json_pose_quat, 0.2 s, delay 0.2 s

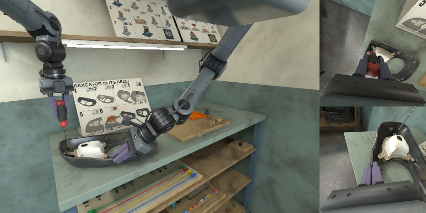R 278 197 896, 44 63 -65, 90 -22 39, 6. L 463 329 1048, 5 1 -100, 15 -99 0, 32. Base. Camera -224 364 1217, 79 -55 -26, -58 -82 -2
{"right": {"position": [0.278, 0.197, 0.896], "rotation": [0.090, -0.666, -0.616, -0.410], "gripper": 0.006}, "left": {"position": [0.463, 0.329, 1.048], "rotation": [0.002, -0.997, -0.075, -0.024], "gripper": 0.032}, "base": [0.000, 0.000, 0.000]}

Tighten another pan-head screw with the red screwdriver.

{"right": {"position": [0.279, 0.196, 0.895], "rotation": [0.086, -0.665, -0.618, -0.411], "gripper": 0.000}, "left": {"position": [0.462, 0.329, 1.048], "rotation": [0.011, -0.879, -0.476, -0.021], "gripper": 0.000}}
